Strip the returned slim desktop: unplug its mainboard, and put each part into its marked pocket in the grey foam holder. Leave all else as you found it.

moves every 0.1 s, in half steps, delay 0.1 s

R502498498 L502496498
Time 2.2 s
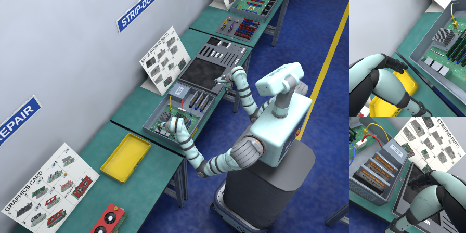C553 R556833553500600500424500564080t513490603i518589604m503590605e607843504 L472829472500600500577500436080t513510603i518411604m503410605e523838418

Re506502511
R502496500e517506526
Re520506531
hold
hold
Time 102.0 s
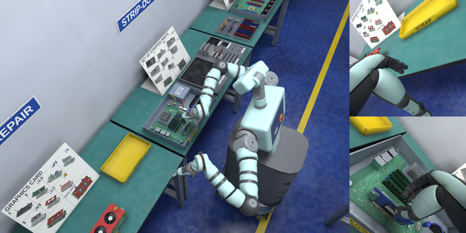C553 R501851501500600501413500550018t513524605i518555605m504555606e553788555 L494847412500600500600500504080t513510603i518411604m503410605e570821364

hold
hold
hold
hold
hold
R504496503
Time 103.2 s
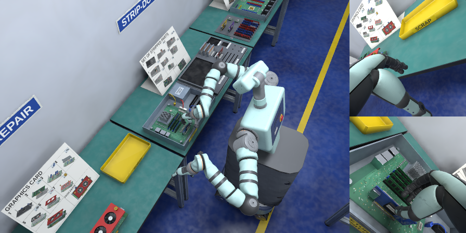C553 R501853501500600500413500550018t513524605i518555605m504555606e553790556 L494847412500600500600500504080t513510603i518411604m503410605e570821364

R502520500
R502522500
R504520501
R504516501
R504508501
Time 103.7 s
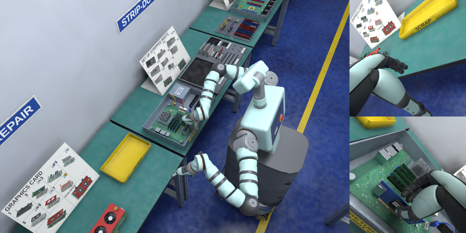C553 R501858501500600500413500550018t513524605i518555605m504555606e552793555 L494847412500600500600500504080t513510603i518411604m503410605e570821364

hold
R502496500500500498500
Rt500504500i500499501m500496500
Rt500506500i500497501m500494500
R504498501t500506500i500495500m500494499
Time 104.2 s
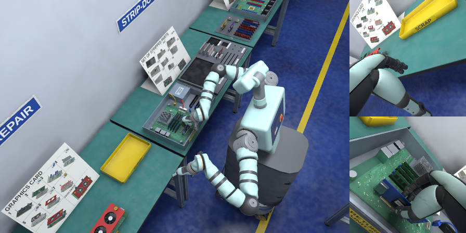C553 R501860501501600500413500550017t513524605i518555605m504554606e551794555 L494847412500600500600500504080t513510603i518411604m503410605e570821364

Rt500506500i500493500m500494500
Rt500505500i500493500m500498500
Rt500500499i500494500
Rt500506498i499496498m500496498
Rt501515495i499492496m500493497
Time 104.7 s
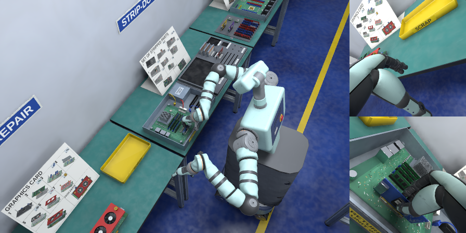C553 R501860501501600500413500550007t513529605i518549607m504549606e551794555 L494847412500600500600500504080t513510603i518411604m503410605e570821364

Rt502523491i499488494m500492496
Rt503524490i499487494m500492496
hold
R502496502
hold
hold
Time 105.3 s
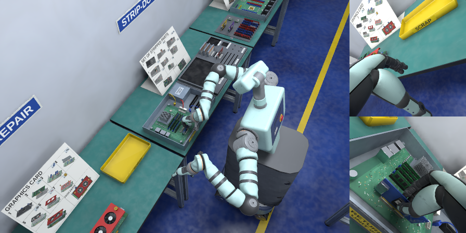C553 R501860501501600500413500550004t513530605i517547605m503548606e551794555 L494847412500600500600500504080t513510603i518411604m503410605e570821364

R504492503
R504488503
R504486501
R504484501
R504484501
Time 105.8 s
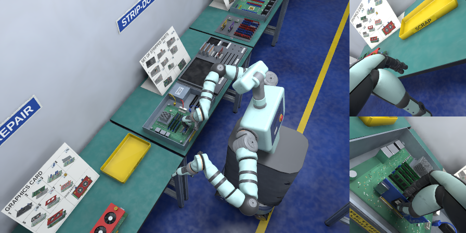C553 R501859501501600500413501550004t513530605i517548605m503548606e551794555 L494847412500600500600500503080t513510603i518411604m503410605e570821364

hold
hold
hold
Rt502522490i500486494m501492496
hold
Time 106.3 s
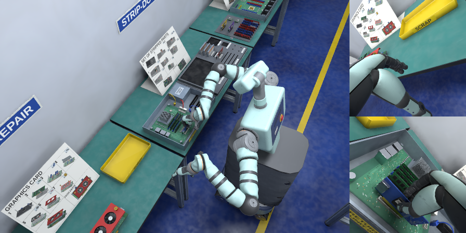C553 R501858501501600500413500550004t513531605i517548605m503548606e552793555 L494847412500600500600500504080t513510603i518411604m503410605e570821364

R502498500
hold
hold
hold
R502484500t501520492i499488495
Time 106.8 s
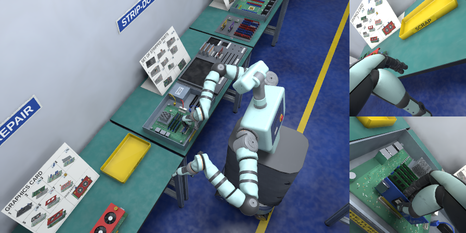C553 R501858501501600500413500550004t513531604i518548605m503548606e552793555 L494847412500600500600500504080t513510603i518411604m503410605e570821364

R502468502t500518493m501493497
R506446509t500517493i500489496
R510426520t500517494i500490496e514468523
R517424546t501516494
R524438572m501493497
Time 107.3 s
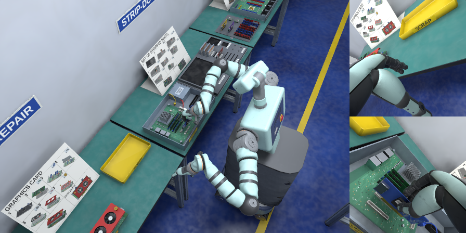C553 R502845505500600500413500550005t512530605i518548605m503548606e554787558 L494847412500600500600500504080t513510603i518411604m503410605e570821364

R530462592i499491497
R533482601t501515494m500494497
R534494605
R534498605
R534498603
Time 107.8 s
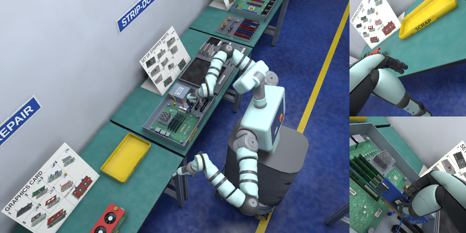C553 R509839531500600500413500550005t512530604i517548606m503548606e565781581 L494847412500600500600500503080t513510603i518411604m503410605e570821364

R536498603t500515495
R536498605e567524581
R536498605
R536498603
R536500603
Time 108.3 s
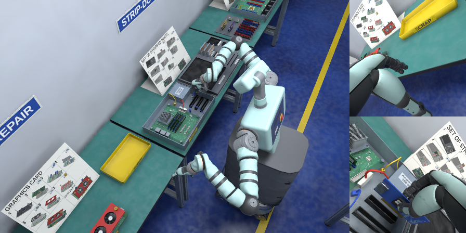C553 R518839559500600500413500550005t512530605i517548606m503548606e583786604 L494847412500600500600500503080t513510603i518411604m503410605e570821364

R536498603
R537496601
R537498601
R537498601
R537498601500502500500
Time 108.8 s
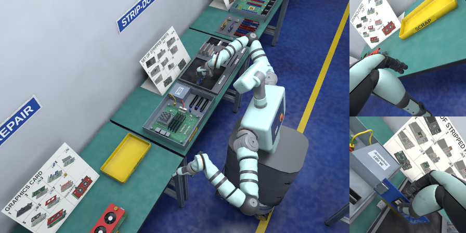C553 R528839587500600500413500550005t512530605i517548606m503548606e608791618 L494846412500600500600500503080t513510603i518411604m503410605e570821364

R537496601
R539496600
R539496600
R539498600
R539498600
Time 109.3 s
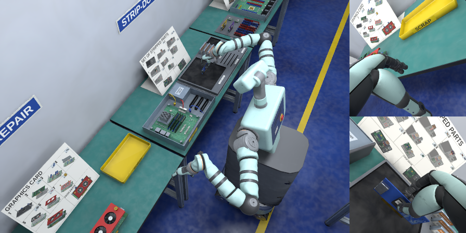C553 R538839616500600500413500550005t512530605i517548606m503548606e630794620 L494846412500600500600500503080t513510603i518411604m503410605e570821364

R539496600
R539496600
R541496600
R541498598
R541498598
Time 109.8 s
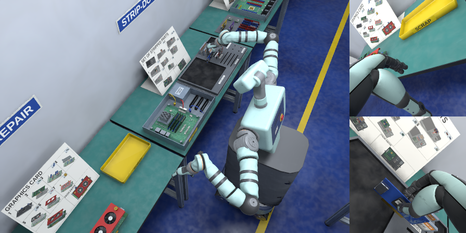C553 R548839644500600499414500550005t512530605i517548606m503548606e641794618 L494846412500600500600500503080t513510603i518411604m503410605e570821364

R539498598
R540508596
R537522587
R528546563
R515562536
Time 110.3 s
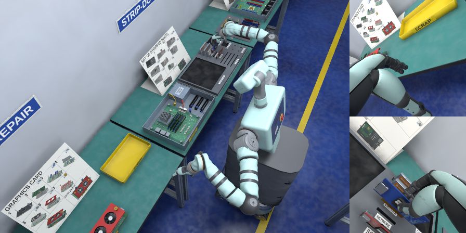C553 R558843670500600499414500550005t512530605i517548606m503548606e641796619 L494846413500600500600500503080t513510603i518411604m503410605e570821364

R507552516
R504532503e491504502
R501514496
R501500496
hold
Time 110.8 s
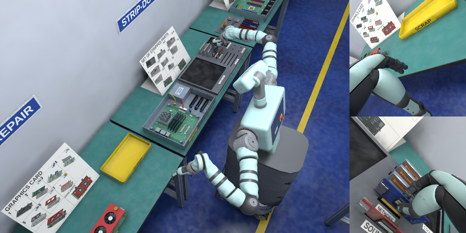C553 R559854673500600500414500550005t512530605i517548606m503548606e639799620 L494846413500600500600500503080t513510603i518411604m503410605e570821364

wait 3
R500496498
R501494496
hold
R500496498
hold
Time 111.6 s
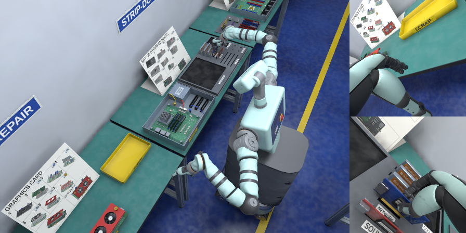C553 R559853673500600500414500550005t512530605i517548606m503548606e639799620 L494846413500600500600500504080t513510603i518411604m503410605e570821364

hold
R502498498500500502500
R502502500497500504500
R504504503495498505500
R502506502
R502508500497498504500
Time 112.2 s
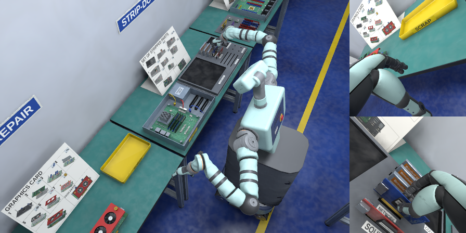C553 R559855673498600498413499550005t512530605i517548606m503548606e639799620 L494846413500600500600500504080t513510603i518411604m503410605e570821364

R502508498
R502506498
R500506498
R500506498
R502506498
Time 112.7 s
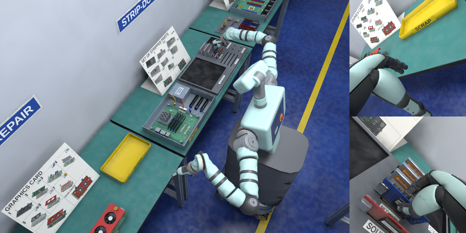C553 R559857673496600497413499549005t512530605i517548606m503548606e638800620 L494846413500600500600500504080t513510603i518411604m503410605e570821364

R502504498
R502496498t502515495m501495498
hold
R500498500
hold
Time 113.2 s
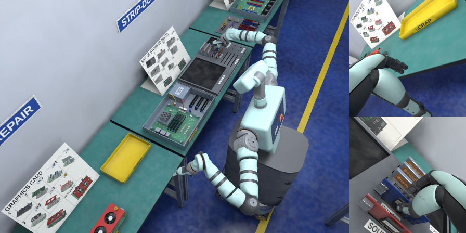C553 R559858673496600497413499549005t513530605i517548606m503548606e638801620 L494846413500600500600500504080t513510603i518411604m503410605e570821364

hold
hold
Rt501514495
Rt500507498i500496498m500497499
R502496498t500499500i500501500m500501500
hold
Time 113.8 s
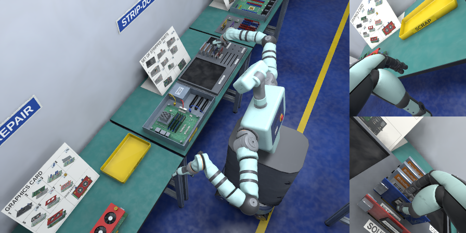C553 R559858673497600497413499549005t513530605i518548606m503548606e638801620 L494846413500600500600500504080t513510603i518411604m503410605e570821364

Rt500498500i500501500m500502500
Rt500498500i500502500m500502500
Rt500497500i500503500m500503500
Rt500494500i500506500m500506500
Rt500496500
hold
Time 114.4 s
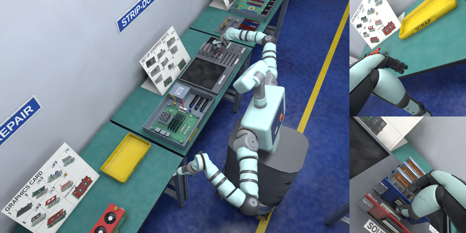C553 R559858673497600497413499549014t512525605i518553606m503553606e639801620 L494846413500600500600500504080t513510603i518411604m503410605e570821364

Ri500501500
Rm500501500
hold
R500494500m500501499
R500484500
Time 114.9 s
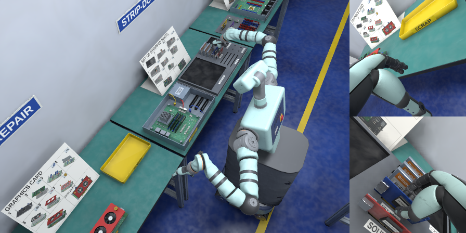C553 R559858673497600497413499549020t512523605i518556606m503555606e639801620 L494846413500600500600500504080t513510603i518411604m503410605e570821364

R499470496
R495450485
R488438471t500504500i500496500m500498501
R471456441t500505500i500494500m500496501
R456484416500500498500m500496500
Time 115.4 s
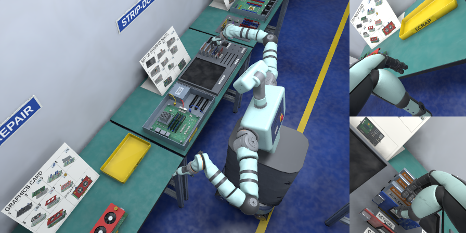C553 R557847669496600497413498549017t512525605i518554606m503555605e640798620 L494846413500600500600500504080t513510603i518411604m503410605e570821364

R450494404t500503499i500497499m500499499
R451496402500500500500m500497500
R451496402t500501500
R451498402500500500500
R450498404
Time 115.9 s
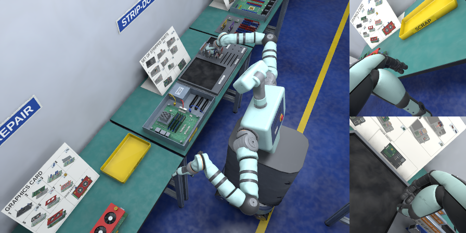C553 R543847642497600498413499549009t513529604i518550605m503551606e638797620 L494846413500600500600500504080t513510603i518411604m503410605e570821364

R450498404500500500500e450500506
R451498402e442498505
R451496402e434500503
R450496404500500500500e429502500
R452496405e425502497
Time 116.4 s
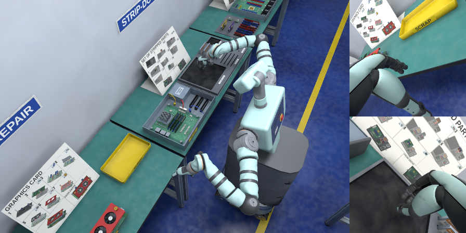C553 R529847616498600499413499550008t513529605i518550605m503550606e625797621 L494846412500600500600500504080t513510603i518411604m503410605e570821364

R452498405e418500491
R450496404
R452498403500500498500
R452498403
R450496404
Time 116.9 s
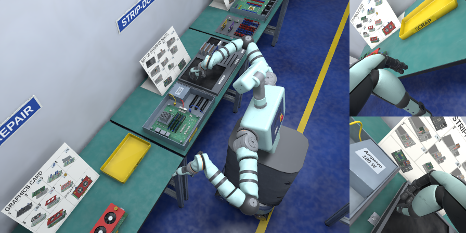C553 R515847589499600499413500550008t513529605i518550605m503550606e602796617 L494846412500600500600500504080t513510603i518411604m503410605e570821364

R450496404
R452498405
R454498405
R454496405
R452496405502500500500
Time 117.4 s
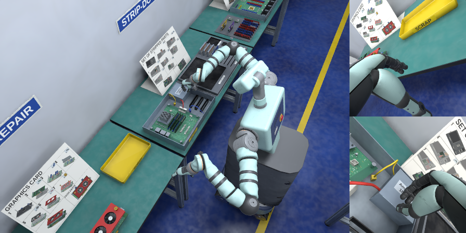C553 R501847562500600499413500550008t513529605i518550605m503550606e578795604 L494847412500600500600500504080t513510603i518411604m503410605e570821364

R452496405
R452498405
R454502407
R454510413
R466534434
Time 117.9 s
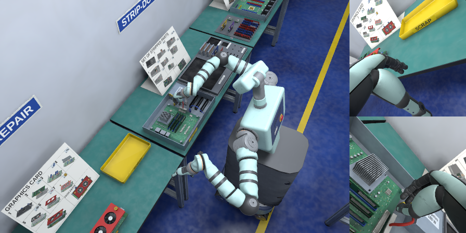C553 R487848536501600501413500550008t513529605i518550605m503550606e559795581 L494847412500600500600500504080t513510603i518411604m503410605e570821364

R482554460
R493550484500500502500
R498534498
R502514502
R504502503
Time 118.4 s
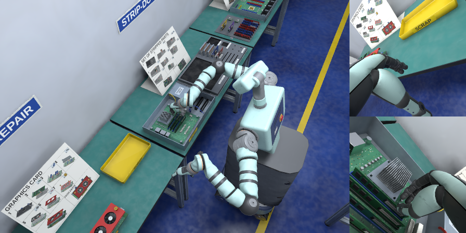C553 R482859528500600501413500550008t513529605i518550605m503550606e553802571 L494847412500600500600500503080t513510603i518411604m503410605e570821364

hold
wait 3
R504496503
R505496503
hold
hold
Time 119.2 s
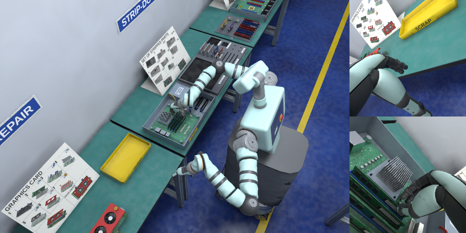C553 R482859528500600500413500550008t513529605i518550605m503550606e553803571 L494847412500600500600500504080t513510603i518411604m503410605e570821364

hold
R504502501
R504508499498498500500
R502514498
R502518500
R504516501
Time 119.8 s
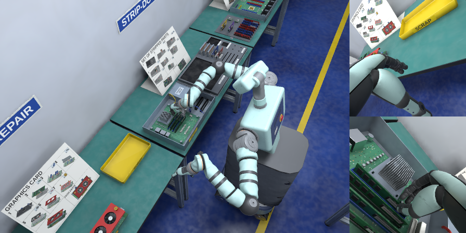C553 R483861528500600500413500549008t513529605i518550605m503550606e553804572 L494847412500600500600500504080t513510603i518411604m503410605e570821364

R504512501
Rt500499500
R502500500
Rt500503500i500499501m500497500
Rt500505500i500497501m500494500
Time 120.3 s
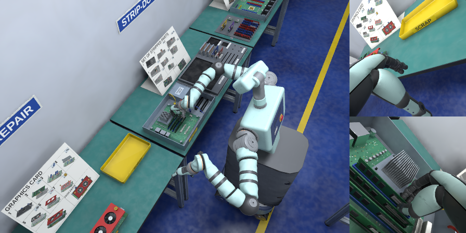C553 R483865528500600500413500549008t513529605i518550605m503550606e553806572 L494847412500600500600500504080t513510603i518411604m503410605e570821364

Rt500505500i500496500
Rt500501500i500493500m500494500
Rt500504499i500497499m500498499
Rt501511496i500493497m500496497
R504498501t502519492i499490494m500495496
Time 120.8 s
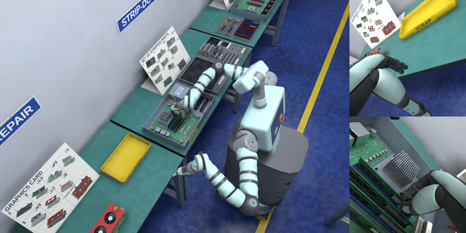C553 R483865528500600500413500549001t513532605i518546606m503545606e553806571 L494847412500600500600500504080t513510603i518411604m503410605e570821364

Rt502520491i499491494m501494496
Rt502521491i499488494m501493497
Rt502519492m501492497
R502490502
R502486500
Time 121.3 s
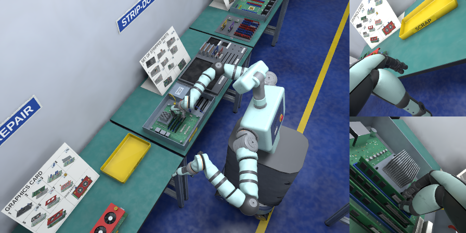C553 R483865528500600500413500549000t513534604i518545605m504545605e553806572 L494847412500600500600500504080t513510603i518411604m503410605e570821364

R502484500
R504482501
R504484501
hold
hold
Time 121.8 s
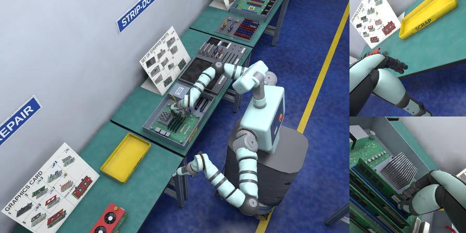C553 R483863528500600500413500549000t513534604i519544606m504545606e553805572 L494847412500600500600500504080t513510603i518411604m503410605e570821364

hold
hold
hold
hold
R504484501t502518493i498489495e499486494
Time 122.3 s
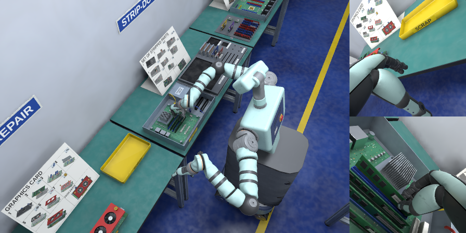C553 R483863528500600500413500549000t513534604i519544606m504545606e553805572 L494847412500600500600500504080t513510603i518411604m503410605e570821364

R504466501t502517493e501480496
R505440503t502516494i498490495e506470501
R508420510i499490496m500493497
R523414529t501515494
R540422553m500494497
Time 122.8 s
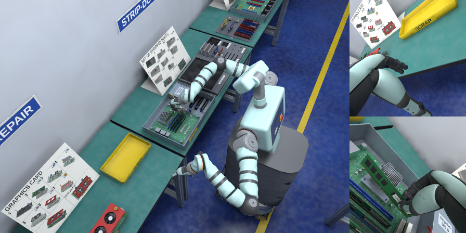C553 R484849529500600500413500549000t514534604i517545606m504544606e555797573 L494847412500600500600500504080t513510603i518411604m503410605e570821364

R552450574
R560478588
R565494593
R565500591
R565504591
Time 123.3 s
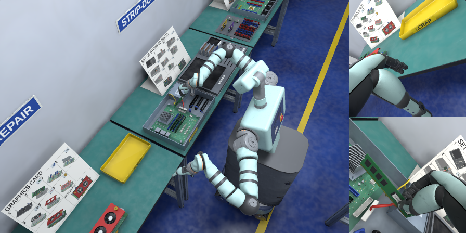C553 R498840551499600499413500549000t514534604i518545606m504544606e569790593 L494847412500600500600500503080t513510603i518411604m503410605e570821364

R567504593500502498500
R567504593
R565506593
R565504593
R567504593
